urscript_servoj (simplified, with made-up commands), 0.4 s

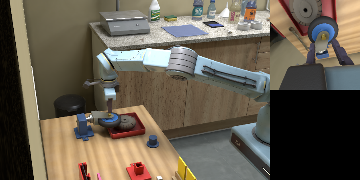R joints 9 68 -57 62 29 87 103, 627 -350 126, 2 0 -100, 14 99 0, 42. Torso joints 545. Base. Camera 904 829 795, -28 -85 -45, -95 31 2
servoj([0.1572, 1.1953, -0.9943, 1.0823, 0.5138, 1.5242, 1.8001])
rq_move(106)
set_torso([0.545])
set_base([0.000, 0.000, 0.0000])

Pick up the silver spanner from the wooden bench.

servoj([0.2884, 1.1734, -0.8075, 0.9486, 0.3393, 1.5077, 1.0668])
set_base([0.000, 0.000, -0.0001])
